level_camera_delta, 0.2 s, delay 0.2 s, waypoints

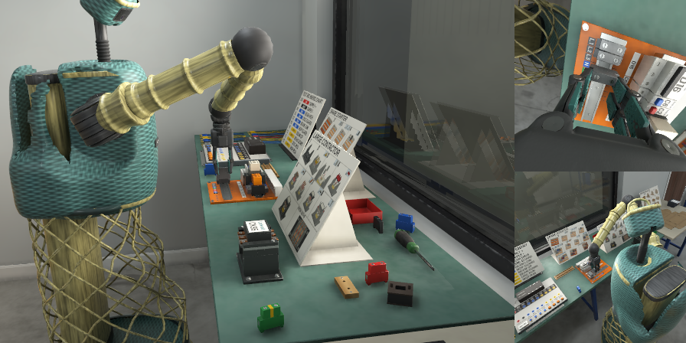R -143 478 1769, -1 100 0, 99 1 14, 36. Base. Camera 565, -1 27 96, 100 3 0

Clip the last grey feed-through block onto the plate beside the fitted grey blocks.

R501502503500499500490
